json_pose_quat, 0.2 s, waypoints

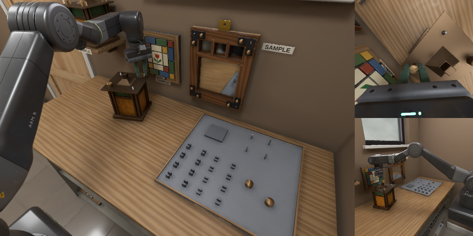R 772 214 192, 0 0 -100, -88 48 0, 24. Base. Camera 187 -341 596, 64 40 -66, 51 -86 -3
{"arm": {"position": [0.772, 0.214, 0.192], "rotation": [0.001, -0.509, 0.861, -0.001], "gripper": 0.024}, "base": [0.000, 0.000, 0.000]}

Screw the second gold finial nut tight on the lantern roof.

{"arm": {"position": [0.772, 0.215, 0.192], "rotation": [0.000, -0.377, 0.926, -0.001], "gripper": 0.039}}
